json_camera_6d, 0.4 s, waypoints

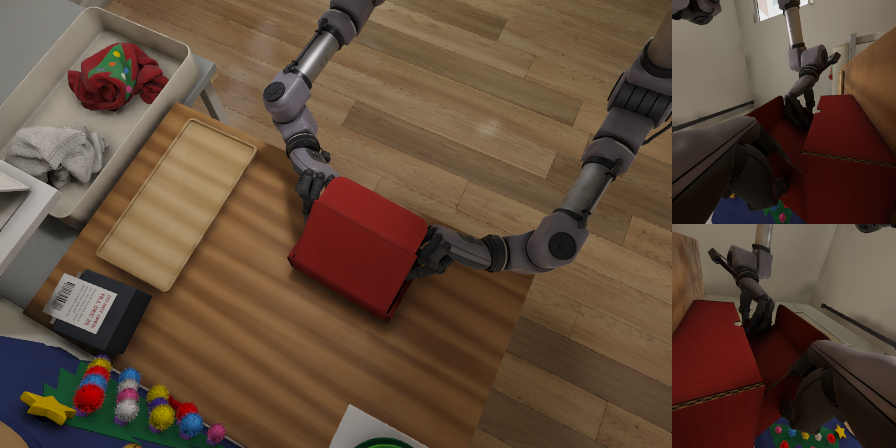R -38 -2 831, -18 98 -8, 64 6 -76, 0, tips 6 40 121, 20 47 123, 5 57 122, -12 43 56, -28 40 51. L 122 79 806, -81 57 13, 58 74 34, 0, tips 6 -39 121, 21 -49 123, 5 -56 121, -12 -43 56, -28 -40 51. Base. Camera 890, -3 -34 -94
{"right": {"position": [-0.038, -0.002, 0.831], "rotation": [0.742, 0.194, 0.641, 0.644, 0.057, -0.763], "gripper": 0.000, "thumb": [0.006, 0.040, 0.121], "index": [0.020, 0.047, 0.123], "middle": [0.005, 0.057, 0.122], "ring": [-0.012, 0.043, 0.056], "little": [-0.028, 0.040, 0.051]}, "left": {"position": [0.122, 0.079, 0.806], "rotation": [-0.100, -0.355, 0.930, 0.579, 0.739, 0.344], "gripper": 0.000, "thumb": [0.006, -0.039, 0.121], "index": [0.021, -0.049, 0.123], "middle": [0.005, -0.056, 0.121], "ring": [-0.012, -0.043, 0.056], "little": [-0.028, -0.040, 0.051]}, "base": [0.000, 0.000, 0.000]}

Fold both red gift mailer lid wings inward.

{"right": {"position": [-0.041, -0.004, 0.835], "rotation": [0.658, 0.079, 0.749, 0.750, 0.025, -0.661], "gripper": 0.000, "thumb": [0.021, 0.048, 0.120], "index": [0.021, 0.044, 0.122], "middle": [0.005, 0.059, 0.123], "ring": [-0.012, 0.043, 0.056], "little": [-0.028, 0.040, 0.051]}, "left": {"position": [0.130, 0.076, 0.807], "rotation": [-0.089, -0.362, 0.928, 0.568, 0.746, 0.346], "gripper": 0.002, "thumb": [0.006, -0.038, 0.121], "index": [0.021, -0.052, 0.123], "middle": [0.005, -0.058, 0.121], "ring": [-0.012, -0.042, 0.057], "little": [-0.027, -0.040, 0.051]}, "base": [0.000, 0.000, 0.000]}
